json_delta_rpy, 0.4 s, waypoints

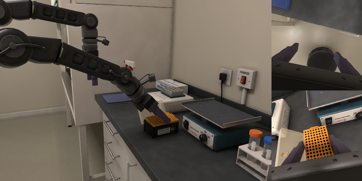R 821 -17 72, 70 8 -71, 5 -100 -6, 77. L 591 246 188, 0 0 -100, 0 -100 0, 110. Camera 416 -726 412, 36 89 -27, 93 -38 0

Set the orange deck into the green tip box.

{"right": {"position": {"x": -2.6, "y": -1.1, "z": 0.0}, "rotation": {"roll": -0.9, "pitch": 0.2, "yaw": 0.0}, "grip": 0.67}, "left": {"position": {"x": 0.1, "y": 0.3, "z": -0.1}, "rotation": {"roll": 0.0, "pitch": -0.1, "yaw": 0.0}}}
